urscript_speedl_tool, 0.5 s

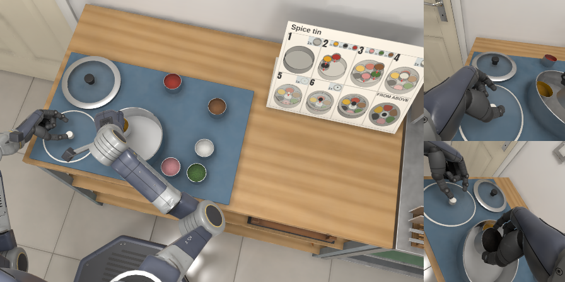R -283 1075 382, 0 100 0, -34 0 94, 36, tips 15 11 124, 15 78 125, 6 45 63, -10 42 56, -22 41 51. L -441 1125 424, 67 74 7, 9 1 -100, 22, tips 15 -21 125, 15 -73 126, 6 -43 75, -9 -40 66, -22 -39 60. Base. Camera 1212, 0 95 32, 100 0 0

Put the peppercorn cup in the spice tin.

speedl(in_tool([0.021, 0.009, 0.000, 0.00, 0.00, 0.00]), a=5) # right
rq_move(200) # right
set_thumb([0.000, 0.000, 0.000]) # right
set_index([0.000, 0.000, 0.000]) # right
set_middle([0.000, 0.000, 0.000]) # right
set_ring([0.000, 0.000, 0.000]) # right
set_little([0.000, 0.000, 0.000]) # right
speedl(in_tool([-0.013, 0.001, -0.003, 0.02, 0.05, -0.06]), a=5) # left
rq_move(199) # left
set_thumb([0.000, 0.000, 0.000]) # left
set_index([0.000, 0.000, 0.000]) # left
set_middle([0.000, 0.000, 0.000]) # left
set_ring([0.000, 0.000, 0.000]) # left
set_little([0.000, 0.000, 0.000]) # left
set_base([0.000, 0.000, 0.000])
